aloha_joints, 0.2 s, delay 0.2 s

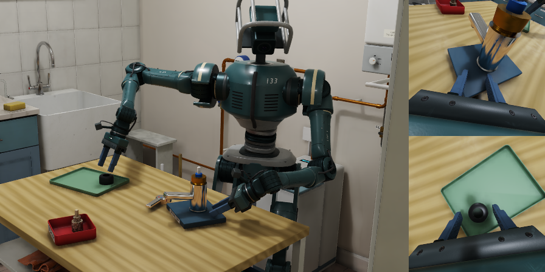R joints 74 106 -97 122 -123 56 66, 328 -521 71, 35 -26 -90, -60 -80 0, 69. L joints 36 10 -35 74 -104 67 -61, 522 -44 36, 8 -84 -54, -100 -9 0, 40. Torso joints 428. Base. Camera 2095 343 753, -93 -25 -28, -27 96 2
[0.636, 0.180, -0.618, 1.291, -1.817, 1.170, -1.059, 0.37, 1.292, 1.847, -1.688, 2.131, -2.155, 0.982, 1.153, 0.63, 0.428, 0.000, 0.000, 0.000]

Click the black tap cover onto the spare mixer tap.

[0.632, 0.177, -0.638, 1.263, -1.847, 1.167, -1.067, 0.37, 1.257, 1.794, -1.745, 2.089, -2.229, 0.917, 1.223, 0.65, 0.427, 0.000, 0.000, 0.000]
